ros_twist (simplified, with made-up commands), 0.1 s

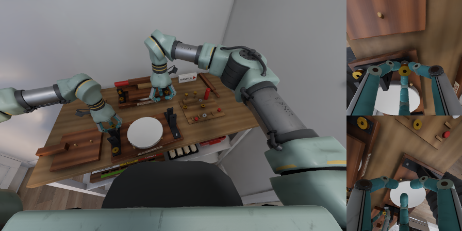R 542 49 162, -1 1 -100, -96 -27 1, 28, tips 0 -22 132, 19 11 132, -19 11 132. L 435 299 71, 0 0 -100, 79 61 0, 21, tips 0 19 146, 16 -8 146, -17 -9 146. Base. Camera 104 1 553, 64 -1 -77, -1 -100 0

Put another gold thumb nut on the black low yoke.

right_twist: {linear: {x: 0.000, y: 0.000, z: 0.000}, angular: {x: 0.00, y: 0.00, z: 0.00}}
right_gripper: {position: 0.028}
right_thumb: {thumb_x: 0.000, thumb_y: 0.000, thumb_z: 0.000}
right_index: {index_x: 0.000, index_y: 0.000, index_z: 0.000}
right_middle: {middle_x: 0.000, middle_y: 0.000, middle_z: 0.000}
left_twist: {linear: {x: -0.003, y: 0.000, z: -0.021}, angular: {x: 0.00, y: 0.00, z: 0.00}}
left_gripper: {position: 0.007}
left_thumb: {thumb_x: 0.000, thumb_y: 0.000, thumb_z: 0.000}
left_index: {index_x: 0.000, index_y: 0.000, index_z: 0.000}
left_middle: {middle_x: 0.000, middle_y: 0.000, middle_z: 0.000}
cmd_vel: {linear: {x: 0.000, y: 0.000}, angular: {z: 0.00}}
